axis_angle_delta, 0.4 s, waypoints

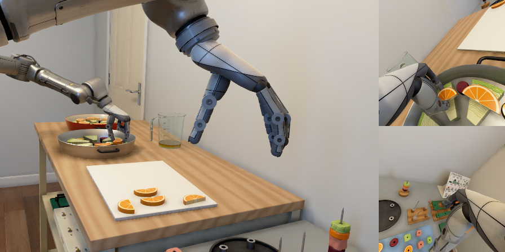R 502 -663 272, 0 0 -100, 71 -71 0, 104, tips 9 -10 133, 25 112 135, 7 113 135, -11 113 131. L 630 268 48, 0 0 -100, -88 48 0, 16, tips 15 -28 134, 16 -72 135, 7 -48 68, -11 -47 60. Base. Camera 187 -1065 385, 49 85 -19, 87 -49 7

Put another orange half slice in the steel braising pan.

right position: 0.0 0.0 0.0
left position: 0.0 0.0 0.0; gripper: 1.8; thumb: 0.0 0.2 0.0; index: 0.0 -0.1 0.0; middle: 0.0 0.0 0.0; ring: 0.0 0.0 0.0
base: 0.0 0.0 0.0
